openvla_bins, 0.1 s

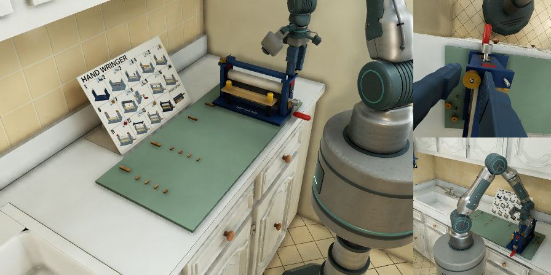R 311 -244 1417, -2 82 57, -67 41 -62, 34. Base. Camera 852, -2 -80 -60

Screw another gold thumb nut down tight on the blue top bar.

130 128 128 127 93 102 95 128 128 128
